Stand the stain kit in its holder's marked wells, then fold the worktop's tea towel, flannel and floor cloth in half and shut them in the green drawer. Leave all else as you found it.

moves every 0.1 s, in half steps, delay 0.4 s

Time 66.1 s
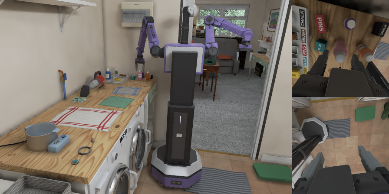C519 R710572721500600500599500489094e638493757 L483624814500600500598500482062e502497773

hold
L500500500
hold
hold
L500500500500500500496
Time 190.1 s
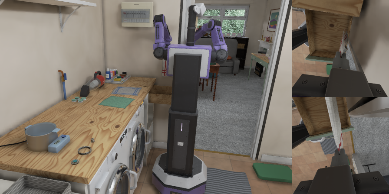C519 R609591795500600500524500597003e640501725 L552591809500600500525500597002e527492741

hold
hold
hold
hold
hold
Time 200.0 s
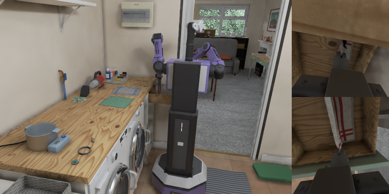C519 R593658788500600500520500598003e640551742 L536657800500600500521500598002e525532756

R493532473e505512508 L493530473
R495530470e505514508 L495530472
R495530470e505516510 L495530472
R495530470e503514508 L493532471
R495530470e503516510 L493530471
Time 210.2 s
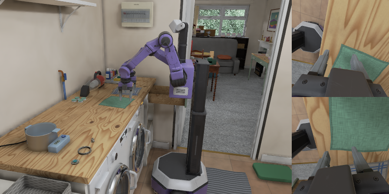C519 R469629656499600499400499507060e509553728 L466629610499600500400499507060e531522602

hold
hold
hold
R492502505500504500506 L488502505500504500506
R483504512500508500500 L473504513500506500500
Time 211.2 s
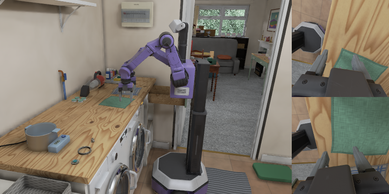C519 R466630657499600499400499510066e507553727 L462630611500600500400500509066e529523602

R449514535500520500500 L426510539500520500500
R455524531502518500500 L425516538500520500500
R464534526502514500500 L431524535500518500500e442546508
R477542516500510500500 L450536525500514502500e450542505
R489542507 L471546515
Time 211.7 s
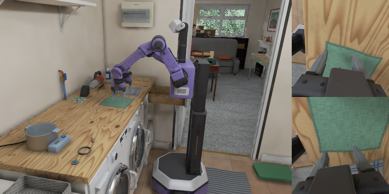C519 R457632663499600499403500523066e506556729 L448632618500600500402500521066e516530606

R496536502500502500500 L489544507
R500528500e492518501 L496536502
L500522500
R502508500
hold
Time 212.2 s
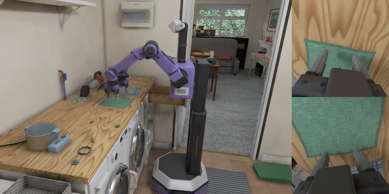C519 R452640667500600500404500529066e504560728 L438640623500600500404500530066e507538607

hold
hold
hold
R500502500 L500502500
R500506500 L500506500
R500512500 L500510500
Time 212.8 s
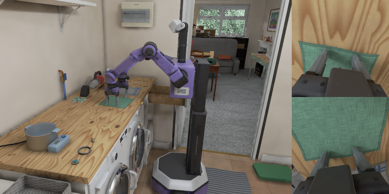C519 R452642667500600500404500529066e503562729 L438642623500600500404500530066e506539608

R500514500 L500512500
R500514500 L500512500
R500512500 L500512500
R500512500 L500512500
R500510500 L500512500
R500508500 L500510500
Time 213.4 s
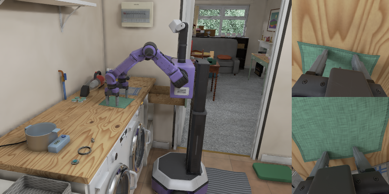C519 R452644667500600500404500529066e502563728 L438644623500600500404500530066e505539608

hold
L500508500
hold
hold
R500506500500500500495 L500508500502500500495
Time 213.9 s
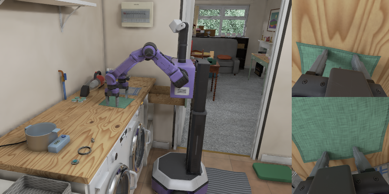C519 R452644667500600500404500529066e502563728 L438644623500600499405500530065e504540608

hold
R500506500500500500495 L500506500502500500495
hold
R498506500500500500495 L498506500500500500495
hold
R498508500500500500495 L498508500500500500495
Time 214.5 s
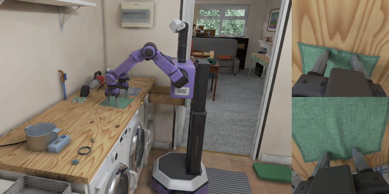C519 R452644667500600500404500529056e502563728 L439644623500600500405500530057e504540608

hold
R498506500500500500495 L498506500500498500495
hold
R498506500500500500495 L498506500500500500495
R498508500 L498508500
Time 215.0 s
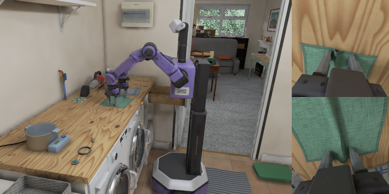C519 R452644667500600500404500529047e502563728 L439644623500600500405500530047e504540608

R498508500500500500495 L500508500502500500495
R498506500
R498506500500500500495 L498506500502500500495
hold
R498508500500500500495 L498508500500500500495
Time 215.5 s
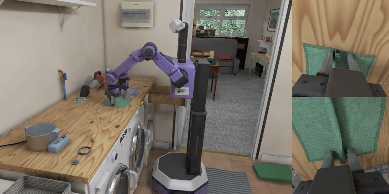C519 R452644667500600500404500529033e502563728 L439644623500600500404500529033e504540608

hold
R498508500500500500495 L500508500500500500495
R498506500
R498506500500500500495 L498506500500500500495
R498508500
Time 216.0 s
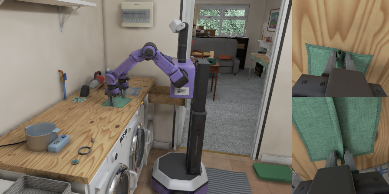C519 R452644667500600500404500529019e502563728 L439644623500600500404500529019e504540608

R498508500500500500496 L498508500500500498496
hold
R498506500500500500497 L498508500502500500497
hold
R498508500500500500497 L498506500500500500497
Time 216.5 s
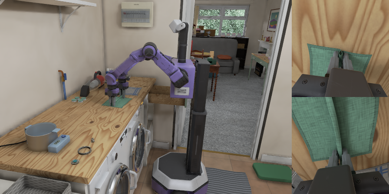C519 R452644667500600500404500529010e502563728 L439644623500600500404500529010e504540608

hold
L500508500
hold
R498506500
R498506500500500498504 L500508500502500498504
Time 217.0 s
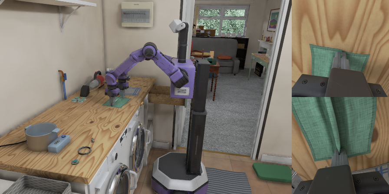C519 R452644667499600500404499529003e503562728 L438644623499600500404500529003e504540608

hold
R498508500
L500506500
hold
L500508500
R498506500
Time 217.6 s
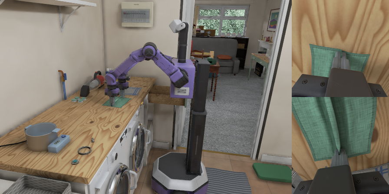C519 R452644667500600500404500529003e502563728 L439644623500600500404500529003e504540608

hold
hold
R498508500
hold
hold
hold
R498506500
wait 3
R498500500 L500498500
R498490500 L500488500
R498478500 L500474500
R500466500 L500460500
R502458502 L500450500
R502454502 L502446500
R500452500 L500446500
R498452500 L500446500
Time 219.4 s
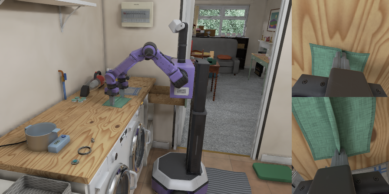C519 R452641667500600500404500529003e503561728 L438641623500600500404500529003e506538608

R500452500 L500444500
R500452500 L502444500
R500452500 L502444500
R500452500e506488501 L504446498
R502454500 L511450491500494500500
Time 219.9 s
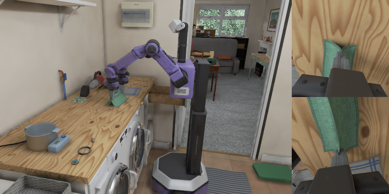C519 R452631667500600500404500529003e505557729 L438630623500600501404500529003e510534607

R502454498502498500500 L523458484500488500500
R505458491502492500500 L534468477498482500500
R508462483502484500500 L539478472498480500500e539476486
R512470479500478500500 L539486470498480498500e537480486
R510478477500476500500 L535490472500482498500
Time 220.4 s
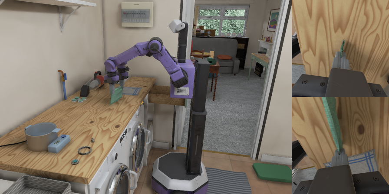C519 R452620666500600500404500529003e507553729 L441618622500600501403500526003e516530606

R508486479500480500500 L528494477500486498500
R506492483502484500500 L521496484500490500500
R507496489 L513498491500494500500
R504498496500494500500
hold
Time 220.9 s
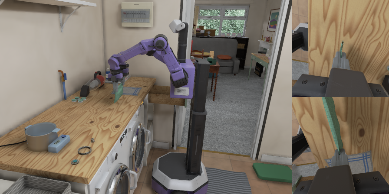C519 R454615662500600500401500516003e508553726 L447615617500600500401500514003e523526604

hold
R500500500
hold
hold
hold
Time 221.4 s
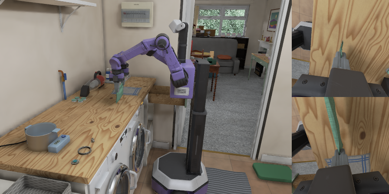C519 R454615661500600500401500511003e508553725 L449615616500600500401500512003e525525604

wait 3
B500500499
B500500494
B500500487
B500500480
B500500473
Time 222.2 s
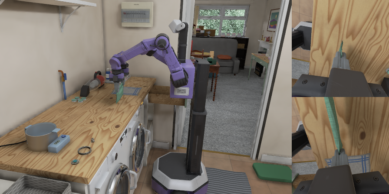C519 R454614661500600500401500511003e508553725 L449615616500600500401500512003e525525604

B500500467
L500500502 B500500460
B500500455
L500500504 B500500449
B500500444
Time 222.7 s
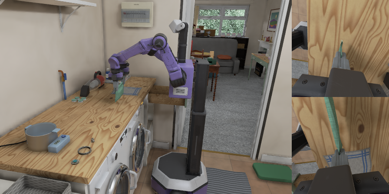C519 R454615673500600500402500521003e512553731 L444615628500600500402500521003e519525608

R502498504 B500500438
L500498502 B500500434
B500500430
B500500426
B500500422
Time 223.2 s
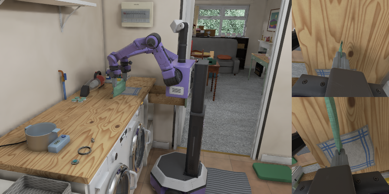C519 R456615696500600500407500538003e525553743 L439615654500600500408500538003e508525622

B500500419
B500500417
B500500416
B500500414
R500500500502502500500 B500500413
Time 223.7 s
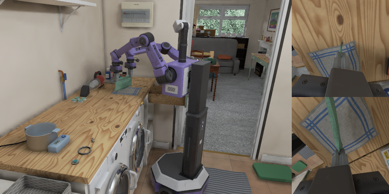C519 R470614733500600500423500564003e548552756 L440615698500600500424500565003e498525644

B500500413
L502500502 B500500414
B500500415
B500500416
B500500418
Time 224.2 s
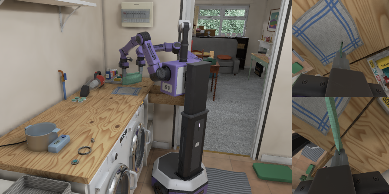C519 R495614765501600500448500585003e576552762 L456615741500600500448500585003e493525672

L500498498 B500500420
B500500423
B500500427
B500500431
B500500436
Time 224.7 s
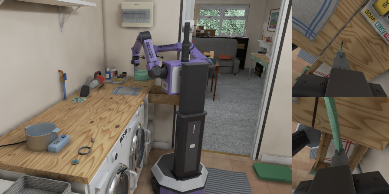C519 R524614785501600500474500596003e604552759 L480615773500600500473500596003e498525698

R500500498 B500500440
B500500446
L498500498 B500500451
B500500457
B500500463
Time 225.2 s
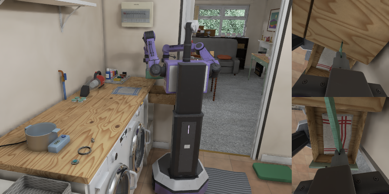C519 R557614796501600500501500600003e625552751 L512615796500600500500500600003e507525718

B500500470
R498500500 B500500476
B500500482
R496500498500498500500 L496500498 B500500489
hold
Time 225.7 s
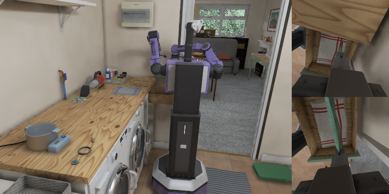C519 R575614798501600500515500599003e637552743 L530615805500600500514500599003e515525729

hold
hold
hold
hold
hold
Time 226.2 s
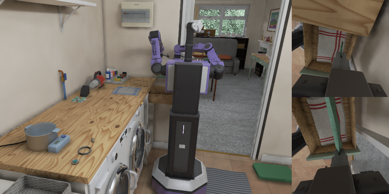C519 R578614798501600500516500599003e639552741 L533615806500600500517500599003e517525731

hold
R500502500 L500502500
R502510504 L502510504
R507520509500502500500 L507520509
R512534515 L512534519500502500500
R514544521 L514544525
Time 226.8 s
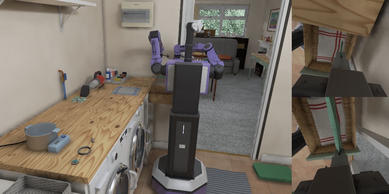C519 R578615798501600500516500599003e639552741 L533615806500600500517500599003e517525731

R514554525500504500500 L515552529500504500500
R517558526 L517556528
R517560526500504502500 L517558530502504500500
R517562526 L517560530
R517562526500504502500 L515560531502504500500
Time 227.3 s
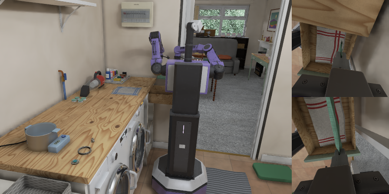C519 R580622801501600500518500598003e639556743 L535622809500600499518501598003e519528737

R514562525 L515562529
R510564523e498544516 L511564527
R508564521 L508566523
R506566520 L506566520
R504566516 L504566516
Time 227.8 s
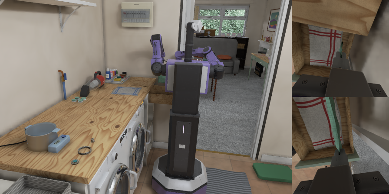C519 R583633806500600500520501598003e639563746 L538633815500600500520500598003e523535746

R503568512 L503568512e503540534
R501568506 L501568508e501538530
R500562504 L500564504e501536526
R500554502 L500554502
R502542500 L500542500
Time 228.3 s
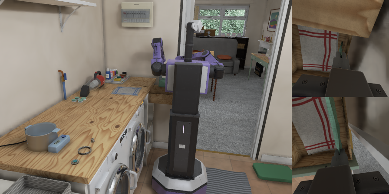C519 R585647810500600499520501598003e638572749 L540647820500600500520500598003e525544754

R500530498 L502530500
R500518498 L500520500
R500508500 L500508500
hold
hold
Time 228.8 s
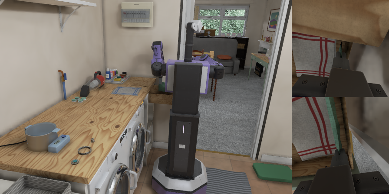C519 R585659811500600500520500598003e636578750 L540659821500600500520500598003e525550758

hold
hold
hold
R502500500
hold
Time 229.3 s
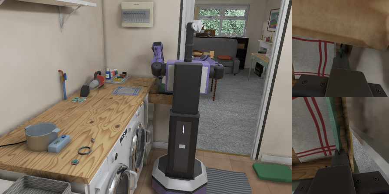C519 R585661811500600500520500598003e636579750 L540661821500600500520500598003e526550759

hold
hold
hold
hold
hold
R500506498 L500506498
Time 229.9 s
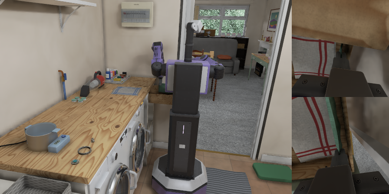C519 R585661811500600500520500598003e636579750 L540661821500600500520500598003e526550759

R500512496 L499512494
R499518490 L499520490
R499522486502500498500 L497524486
R498522480 L496524482
R495522474 L496522476
R495520472 L493520473
R495520470 L493520471
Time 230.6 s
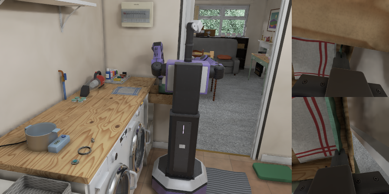C519 R585663810500600500520500598003e636579750 L540664819500600500520500598003e526551759

R495520470 L493520471
R495522470e510500501 L493520471
R495522472 L493522473
R495524472 L495524472
R495524474 L495526472
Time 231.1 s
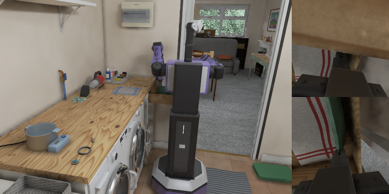C519 R583668804500600501520499598003e637578750 L539668814500600500520500598003e526551759

R495526472 L495526472
R495526474 L493526475
R495526474 L493526475
R495526474 L495526474
R495526474 L495526474
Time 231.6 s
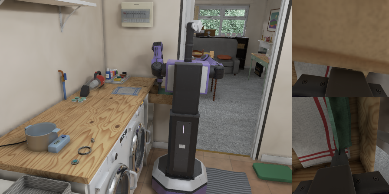C519 R582673799500600501520499598003e638578750 L537673808500600500520500598003e526551759

R495526474 L495524474
R495526474 L493524475
R496522476 L494522477
R496518476 L496518478
R496512480 L496514482
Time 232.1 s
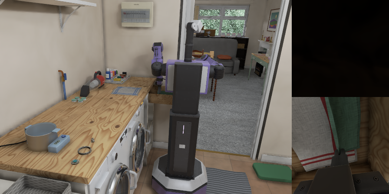C519 R581678793500600501520499598003e638578750 L536679803500600500520500598003e526552760

R497508486 L497508486
R499504492
R500502496 L500502496
hold
hold
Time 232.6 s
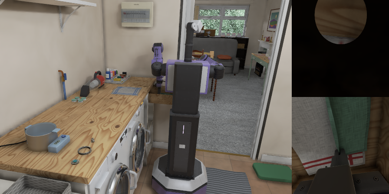C519 R580682789500600501520499598003e637578750 L535682798500600500520500598003e527553760

hold
R500500498500500500540 L500500498500500500540
R500500496500500500540 L500500496500500500540
R499500494500500500540 L497500494500500500540
R499500494500500500523 L499498494500500500525
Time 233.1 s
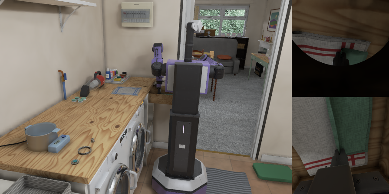C519 R580682789500600501520499598004e637578750 L535683798500600500520500598003e527553760

R499500494 L499498494
R499500494 L499500494
L499500494
hold
hold
